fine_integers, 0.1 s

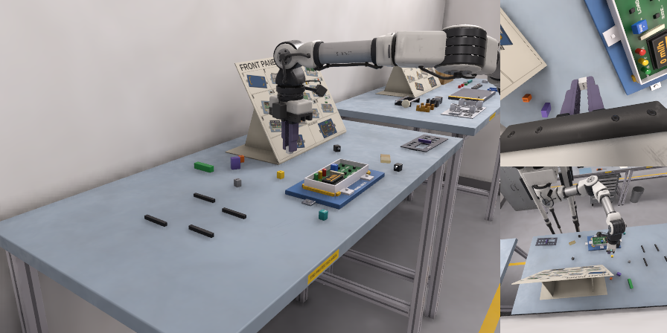R 676 411 80, -1 -2 -100, -95 31 0, 13. Base. Camera 96 1350 416, 57 -75 -34, -80 -60 0
67585,41083,8016,18402,-25259,193,1272,0,0,0

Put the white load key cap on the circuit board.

65615,40235,8109,11607,-29002,235,0,-6,21,1
